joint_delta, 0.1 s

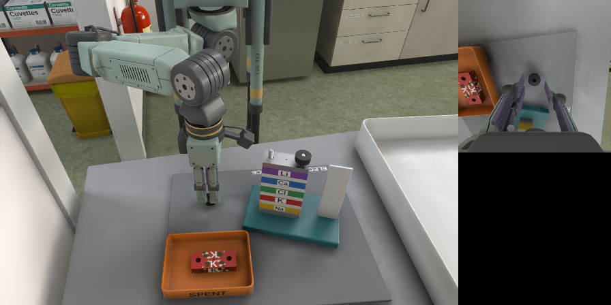R joints 51 103 -77 102 -75 100 -34, 709 12 59, 0 0 -100, -100 5 0, 38. Torso joints 588. Base. Camera 1163 66 559, -74 -2 -67, -1 100 -2

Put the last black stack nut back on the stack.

R501493492507492493502500 B500500500
